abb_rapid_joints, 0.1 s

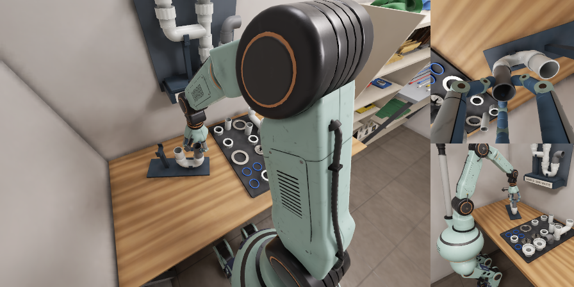R joints -6 15 110 -1 43 -11, 443 51 173, 5 1 -100, 95 30 6, 32, tips 0 -22 145, 22 13 146, -22 14 146. Torso joints 246. Base. Camera 42 174 708, 56 -30 -78, -47 -88 0
MoveAbsJ [-6.2,15.0,109.5,-0.8,43.2,-11.0], vmax, fine, tool0;
g_MoveTo 32.0;
Set_thumb [0.0,-21.6,145.5];
Set_index [21.5,12.9,146.0];
Set_middle [-21.5,13.6,145.7];
Set_torso [246.0];
Set_base [0.0,0.0,0.0];

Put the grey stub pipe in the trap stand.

MoveAbsJ [-6.2,16.3,110.2,-0.8,41.2,-11.0], vmax, fine, tool0;
g_MoveTo 17.1;
Set_thumb [0.0,9.6,126.2];
Set_index [-20.3,-9.5,112.9];
Set_middle [19.3,-9.9,113.6];
Set_base [-0.2,0.1,0.0];
